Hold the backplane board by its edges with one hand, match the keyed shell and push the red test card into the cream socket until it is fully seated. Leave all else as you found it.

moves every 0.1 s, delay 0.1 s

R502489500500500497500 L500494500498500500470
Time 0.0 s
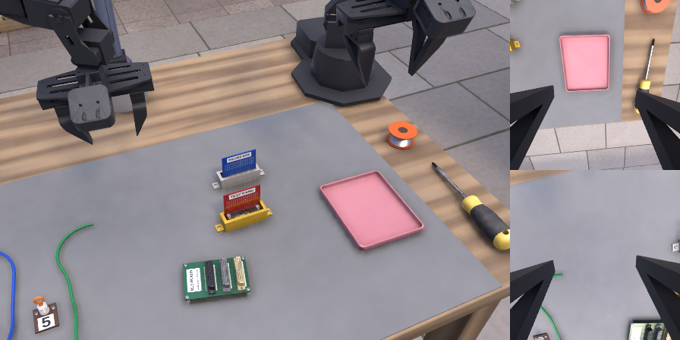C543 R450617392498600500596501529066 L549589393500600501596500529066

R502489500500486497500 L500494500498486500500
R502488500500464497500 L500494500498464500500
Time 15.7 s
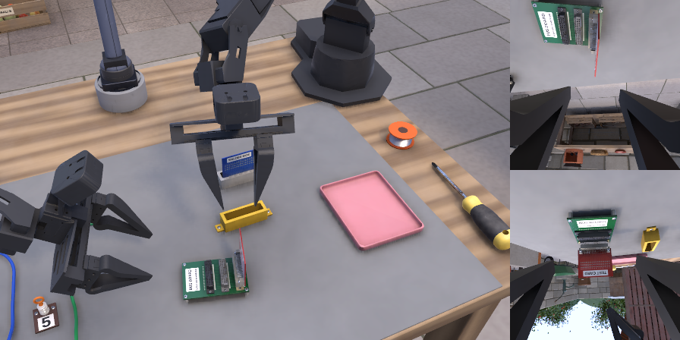C543 R471630352577561517475504597066 L502613356507586449598504520039

hold
hold
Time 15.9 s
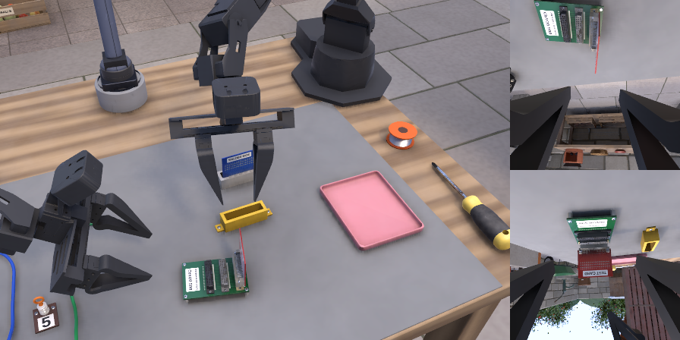C543 R471630352577561517475504597066 L502612356507586449598504520039

hold
hold
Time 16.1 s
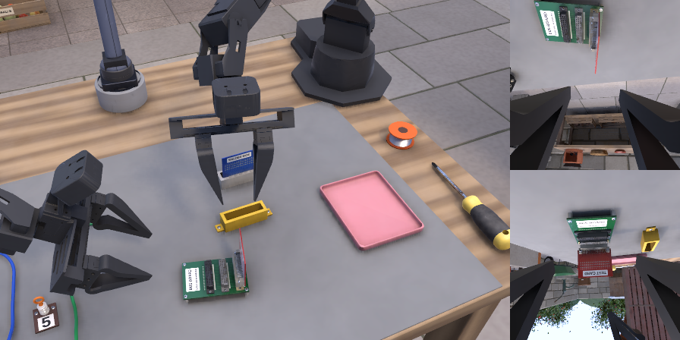C543 R471630352577561517475504597066 L502612356507586449598504520039

hold
hold
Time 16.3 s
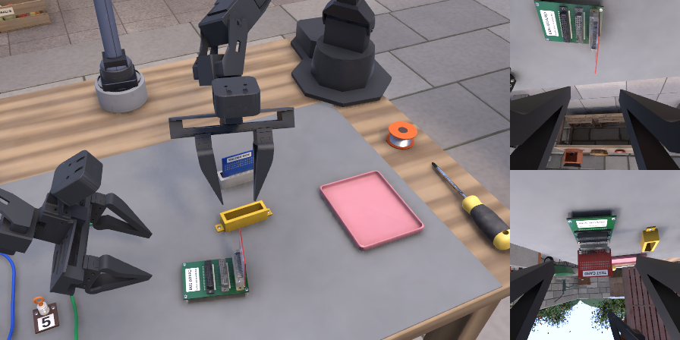C543 R471630352577561517475504597066 L502612356507586449598504520039

hold
hold
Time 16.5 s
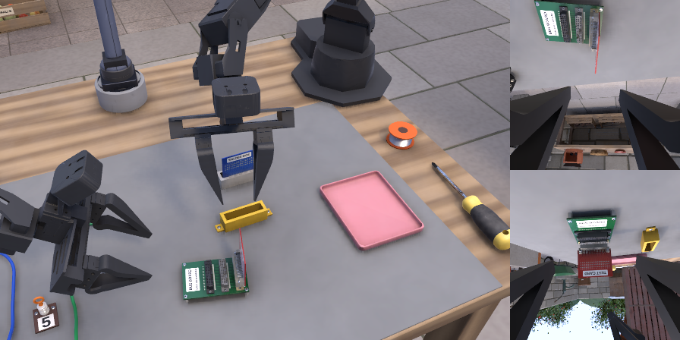C543 R471630352577561517475504597066 L502612356507586449598504520039

L498472498
done
